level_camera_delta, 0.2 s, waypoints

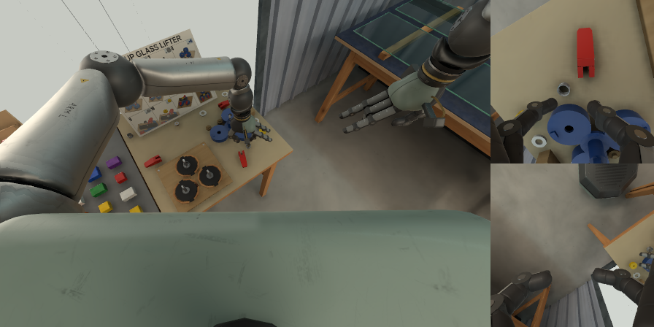R 356 395 297, 0 100 0, -100 0 -1, 45, tips 0 -32 129, 23 101 131, 0 31 130, -23 101 131. L -5 654 418, 5 100 0, -99 4 -10, 37, tips 0 28 145, 23 -103 129, 0 -26 146, -23 -102 129. Base. Camera 725, 0 91 42, 100 0 0

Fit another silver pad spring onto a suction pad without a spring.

R500500500500500500499t500500500i500503497m500500500r500503497 L517516506501500500499t500500500i500500500m500500500r500500500 B500500500
